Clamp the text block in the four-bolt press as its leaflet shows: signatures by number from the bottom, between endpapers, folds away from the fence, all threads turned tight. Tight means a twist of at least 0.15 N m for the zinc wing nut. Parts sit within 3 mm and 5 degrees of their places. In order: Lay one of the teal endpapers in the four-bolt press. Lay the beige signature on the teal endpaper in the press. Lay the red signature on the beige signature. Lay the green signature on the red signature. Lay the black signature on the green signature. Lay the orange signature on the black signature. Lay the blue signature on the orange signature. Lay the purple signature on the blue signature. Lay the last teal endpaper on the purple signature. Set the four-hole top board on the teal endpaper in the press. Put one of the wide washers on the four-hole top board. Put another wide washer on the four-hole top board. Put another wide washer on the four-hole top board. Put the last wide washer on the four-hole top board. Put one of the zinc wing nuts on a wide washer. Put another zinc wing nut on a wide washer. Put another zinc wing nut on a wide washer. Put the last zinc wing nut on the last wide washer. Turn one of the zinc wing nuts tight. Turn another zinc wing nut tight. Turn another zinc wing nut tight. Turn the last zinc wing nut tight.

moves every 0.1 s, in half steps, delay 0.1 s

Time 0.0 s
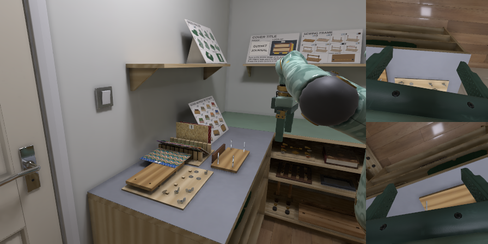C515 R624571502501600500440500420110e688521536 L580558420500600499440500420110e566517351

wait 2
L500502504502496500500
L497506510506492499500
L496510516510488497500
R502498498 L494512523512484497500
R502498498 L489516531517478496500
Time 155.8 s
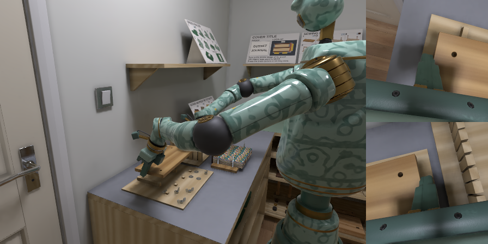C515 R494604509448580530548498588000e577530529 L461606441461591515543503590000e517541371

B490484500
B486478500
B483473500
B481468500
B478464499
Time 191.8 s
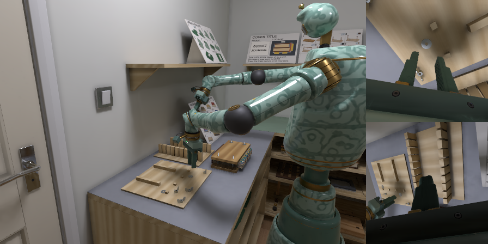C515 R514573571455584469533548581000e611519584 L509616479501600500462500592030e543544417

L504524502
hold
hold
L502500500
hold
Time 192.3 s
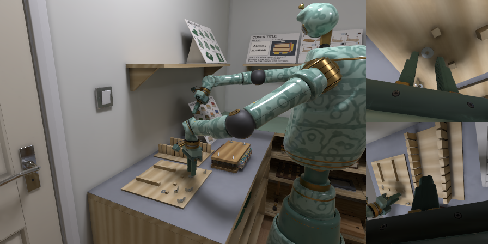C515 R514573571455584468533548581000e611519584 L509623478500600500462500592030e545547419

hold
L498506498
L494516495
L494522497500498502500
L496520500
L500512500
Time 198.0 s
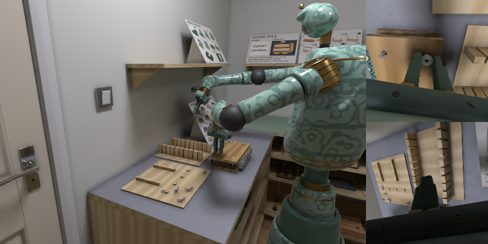C515 R514573571455584468533548581000e611519584 L544609506500600500422500562020e542546434

L500506498
L500508500
L502508500
L502508500
L502508500
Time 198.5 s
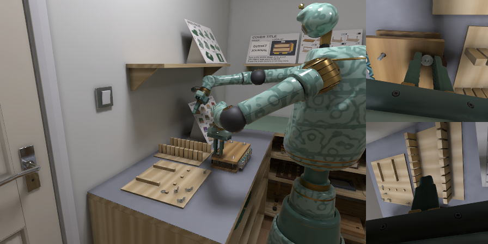C515 R514573571455584468533548581000e611519584 L543611506500600500422500562020e542547434

L502508500
L502508500
L500508500
L500508500
L500506500
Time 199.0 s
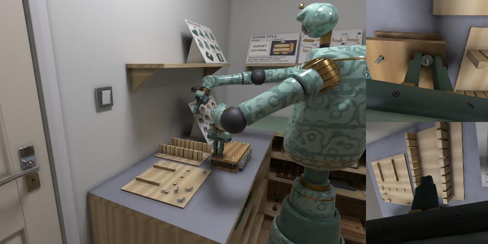C515 R514573571455584468533548581000e611519584 L543613506500600500422500562020e543548434

hold
L500500500
hold
hold
hold
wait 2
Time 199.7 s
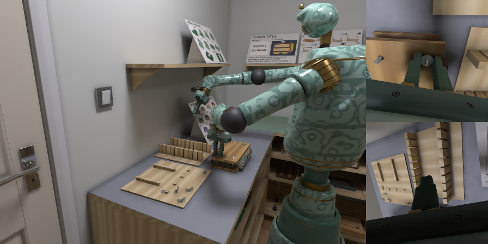C515 R515573571455584468533548581000e611519584 L543613506500600500422500562020e543548434

L502500500500500500510
hold
hold
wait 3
L500492500
L498464498500502500500
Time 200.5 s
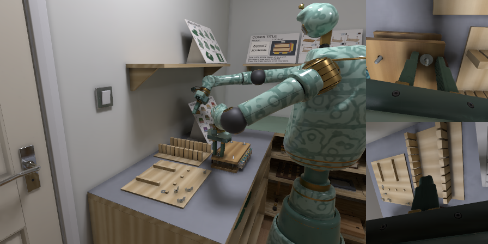C515 R514573571455584468533548581000e611519584 L544613506500600500422500562030e543547434

L487448487500508502500
L458466459500528502500
L429492434500544500500
L414504421500554500500
L410506418500556500500
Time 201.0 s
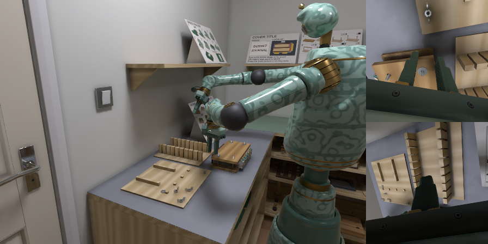C515 R514573571455584468533548581000e611519584 L530606494500600500443500582030e541542423

L410508418500556502500
L410508418500556502500
L410506418500556502500
L410508416500558502500
L410508418500558504500
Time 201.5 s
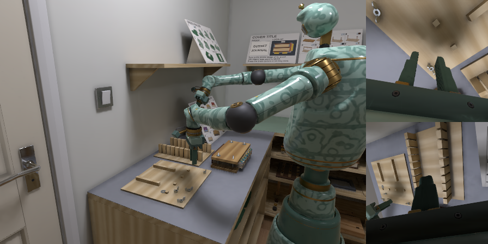C515 R514573571455584468533548581000e611519584 L506609471501600500492500600030e544540411

L408506418498558504500
L410506418498556502500
L416510423500554502500
L427520434500548504500
L447536448500536504500
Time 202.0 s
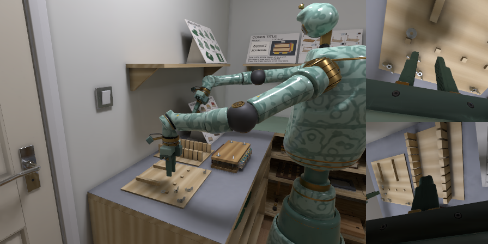C515 R514573571455584469533548581000e611519584 L485611452501600500537499593030e544539411

L475560471500520502500
L495566487
L502542498
L502514500
hold
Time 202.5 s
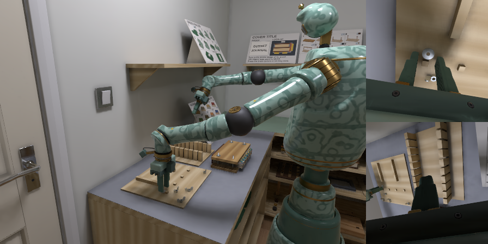C515 R514573571455584469533548581000e611519584 L481624446500600500548499588030e544544418

hold
hold
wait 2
L502498502
hold
hold
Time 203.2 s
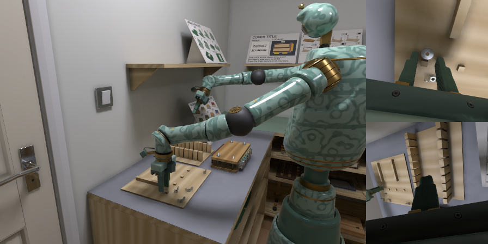C515 R514573571455584468533548581000e611519584 L481624446500600500548500588030e544545418

L498508502498512500500
L494516501498522500500
L496512502500516502500
hold
L500506498500500500500
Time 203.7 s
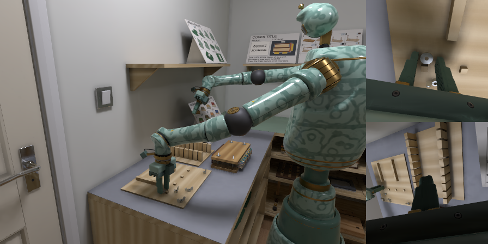C515 R514573571455584468533548581000e611519584 L480626446500600500557500582030e543546421

L500510500
L500508500
L502504500500500500485
hold
hold
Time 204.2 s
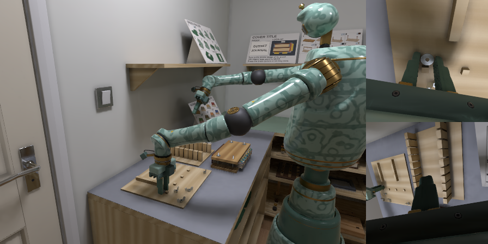C515 R515573571455584468533548581000e611519584 L480627446500600499557500582021e543546423

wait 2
L502504500500500500491
L502500500
L502480500
L502454500
L510430503500498500500
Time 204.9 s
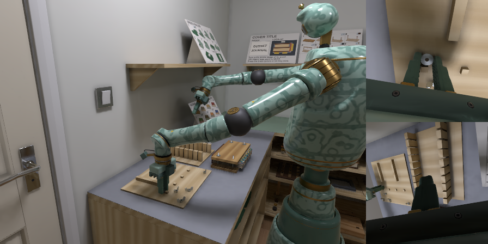C515 R514573571455584468533548581000e611519584 L480624446500600499557501582021e543544419

L521422510500492500500
L549440529500480498500e508472447
L579466549502468498500e509480451
L600484559502460496500
L606490561500458496500
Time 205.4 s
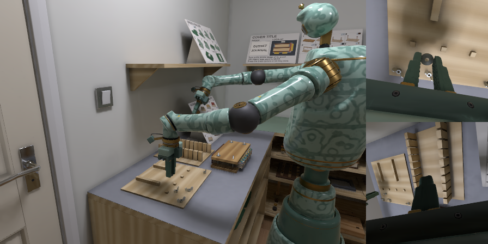C515 R514573571455584468533548581000e611519584 L492610454498600500542501591021e545539406

L608492564500458496500
L608492566500458498500
L606492563500458498500
L606492565500456496500
L606492565502456496500
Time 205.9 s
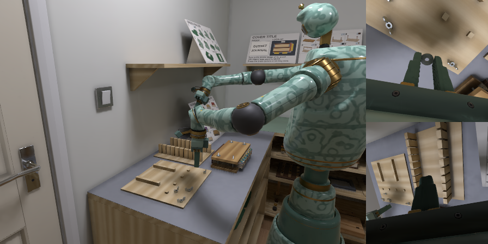C515 R514573571455584468533548581000e611519584 L517608470499600499508501600021e546539405

L606492565500458498500
L606492565500458498500
L606492563500458498500
L606492563500458498500
L602492563500458498500
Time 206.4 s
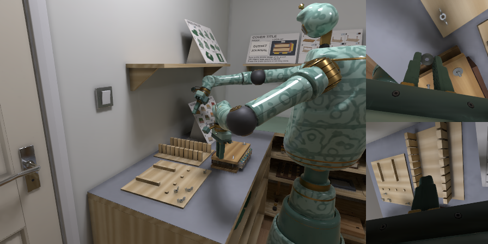C515 R514573571455584468533548581000e611519584 L545606487499600500469500595021e544543415

L581502551500466498500
L561510537500476500500
L534508518500486500500
L512502505
hold
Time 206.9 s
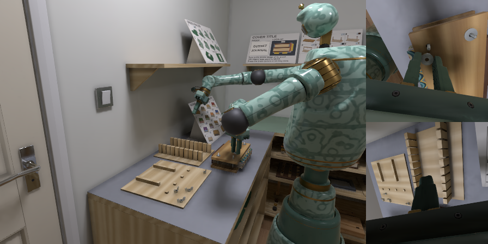C515 R514573571455584468533548581000e611519584 L564607499499600499444500583021e543548430

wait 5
L500500498
hold
hold
hold
L500500498
L496502498
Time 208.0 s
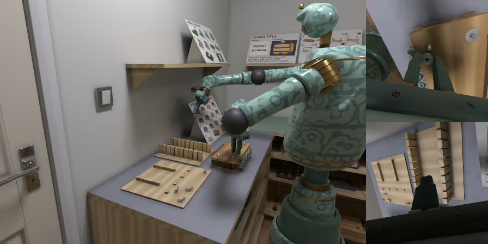C515 R514573571455584468533548581000e611519584 L563607499499600500444500583021e543548430

L494504495
L492504495
L492502495
L492502495
L492504495
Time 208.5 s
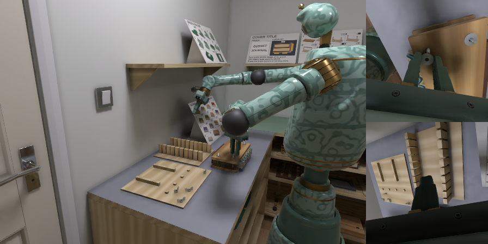C515 R514573571455584468533548581000e611519584 L562608498500600500444500583021e543548428

L494504495
L496504496
hold
L500502502
L502504502
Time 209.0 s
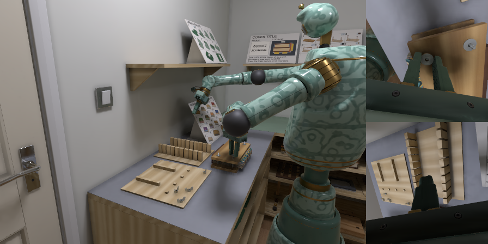C515 R514573571455584468533548581000e611519584 L560609497499600500444500583021e544548427

L504506500
L502508500
L502510500
L502510500
L500510500500500500504
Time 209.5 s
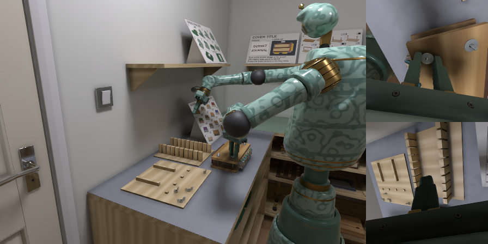C515 R514573571455584468533548581000e611519584 L561611497500600500444500583020e544549428

L500510500
L500510500
L502508500
L502508500
L500500500
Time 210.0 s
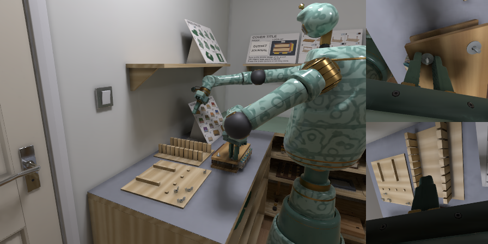C515 R515573571455584469533548581000e611519584 L561613497500600499444500583020e545550428

hold
hold
hold
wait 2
L502500500500500500510
hold
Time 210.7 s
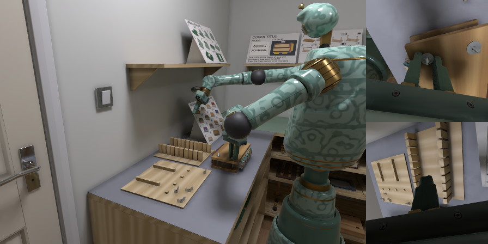C515 R514573571455584468533548581000e611519584 L560613497500600499444500583030e545550428

hold
hold
L502498498502500500486
L500476498
L492450497500496500500
L457458485500482500500
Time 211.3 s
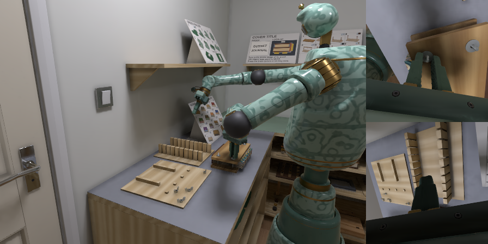C515 R514573571455584468533548581000e611519584 L560610497500600500444500583016e544549427

L416488473500466500500
L391508464500458500500
L385510462500456500500
L397516467502458500500
L412526473502464500500
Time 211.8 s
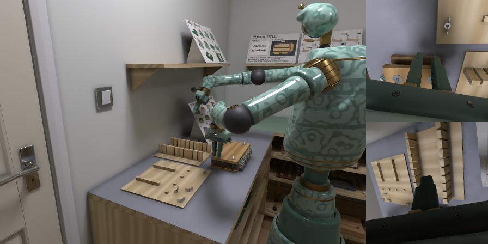C515 R514573571455584468533548581000e611519584 L534609489500600500418500557016e543543418

L443548486500476500500
L476566499
L496552504500498502500
L502522502
L502504500502500502500
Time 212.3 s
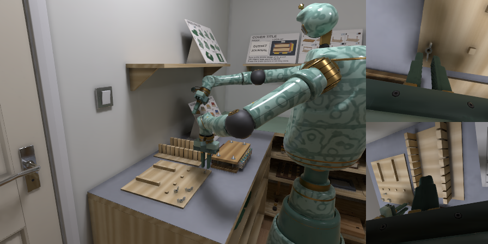C515 R514573572455584468533548581000e611519584 L526620487501600500412501548016e545547419

hold
L502498500
hold
hold
L496506496500502500500
L493516491
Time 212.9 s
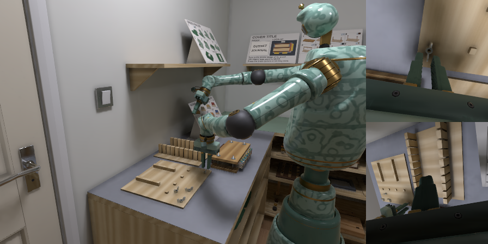C515 R514573571455584468533548581000e611519584 L526621487500600500412500548016e545547419

L493518493500502500500
L496516496
L500510498
L502504500500500500484
hold
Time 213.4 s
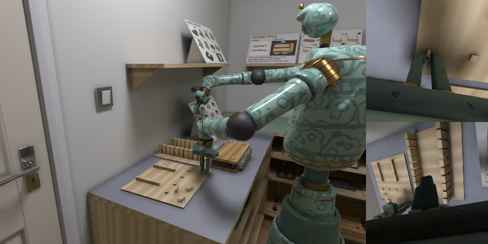C515 R514573571455584468533548581000e611519584 L525624485500600500413500549016e546549419

hold
hold
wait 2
L500496498
L500478498
L502456500
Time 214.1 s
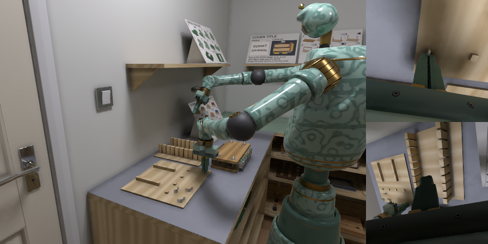C515 R514573571455584468533548581000e611519584 L525624485500600500413500549002e545548418

L507438507
L512428515
L530440543498500500500
L551464574
L564482595
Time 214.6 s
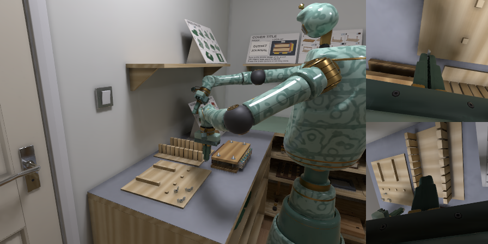C515 R514573571455584469533548581000e611519584 L529609492500600500413500549002e542543424

L566488599
L566490599
L568490600
L566490599
L566490599
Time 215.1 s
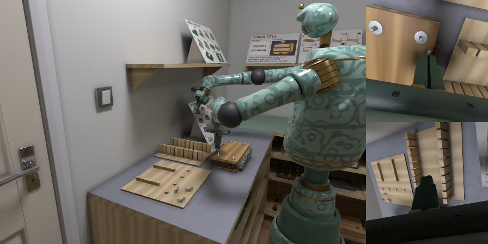C515 R514573571455584469533548581000e611519584 L547606519500600500413500549002e543545450

L566490599502498500500
L566490599
L566488599
L564488597
L559496589
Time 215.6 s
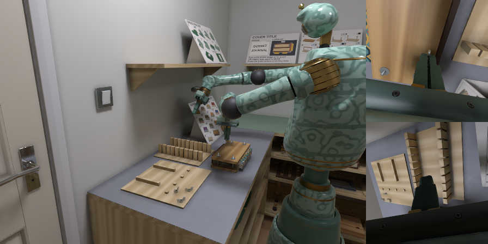C515 R514573571455584468533548581000e611519584 L564603546500600500412500548002e554543478

L549504572
L530504543
L510502517
L500500502
hold
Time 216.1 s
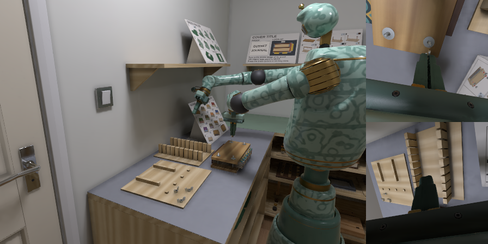C515 R515573571455584468533548581000e611519584 L572604559500600500412500548002e562542488

hold
hold
L500500498
L499500494
L497502492
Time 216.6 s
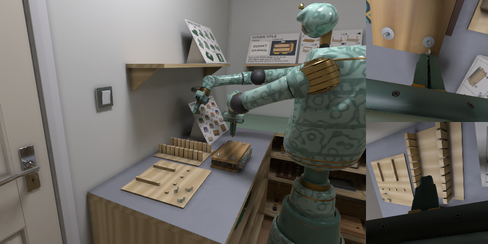C515 R514573571455584468533548581000e611519584 L572604559500600500412500548002e562542487

L497502490
L497502492
L497502492498498500500
L497502492
L497500492500500500500
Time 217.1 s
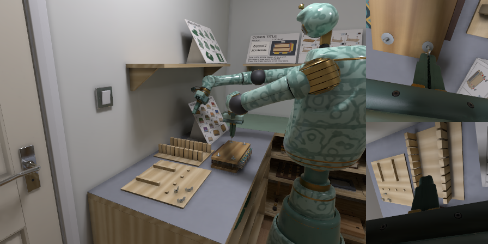C515 R514573571455584468533548581000e611519584 L571605557500600500412500547002e560543486

L497500490
L497502490
L499504494
L498504498
L500504500
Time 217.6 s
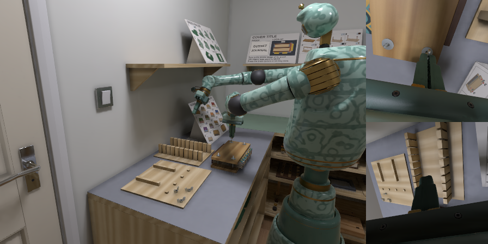C515 R514573571455584468533548581000e611519584 L570605555500600500412500548002e559543484

L502506502
L502506502
L502506502
L500508500
L500510498
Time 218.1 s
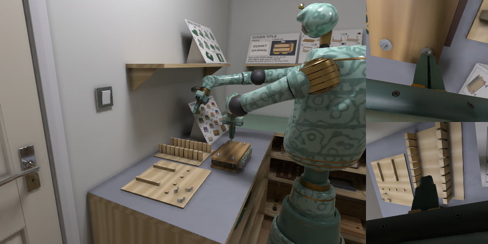C515 R514573571455584468533548581000e611519584 L570607556500600500412500548002e560544484

L500508498
L500508498
L500506498
L500504498
hold
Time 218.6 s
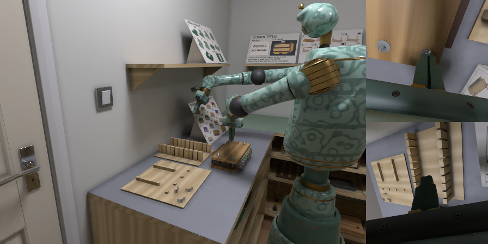C515 R515573571455584468533548581000e611519584 L570609556500600500412500548002e561545484

hold
L500500500
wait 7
L500500500500500500522
hold
hold
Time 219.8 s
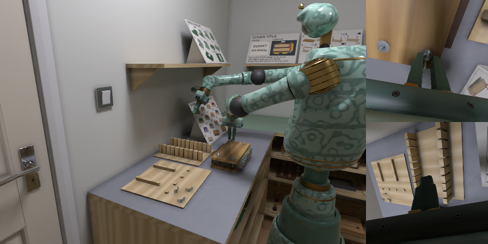C515 R514573571455584468533548581000e611519584 L570609556500600500412500548024e561545484

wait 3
L500496496500500500492
L488486477500504500500
L475476453500508500500
L456482423500512500500
L442494401500516500500
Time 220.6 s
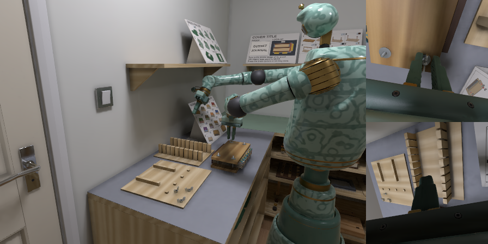C515 R515573572455584468533548581000e611519584 L568607551500600500413500550016e556545480

L435502391500518500500
L435504391498520500500
L435504389498520500500
L435504391498518500500
L435504391498518500500
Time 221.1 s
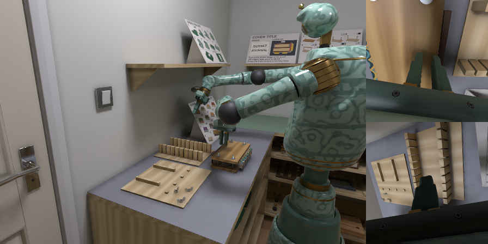C515 R514573571455584468533548581000e611519584 L550607520500600501424499565016e542545445

L435504389498520500500
L435504389498520500500
L435502391500518500500
L437502393500518500500
L435502393498518502500
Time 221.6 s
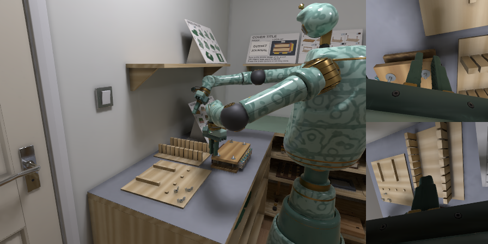C515 R514573571455584468533548581000e611519584 L533608491500600501437500577016e542541417

L435504393498518502500
L437504393500518500500
L435502393500520500500
L437504393500520500500
L444510404500518502500
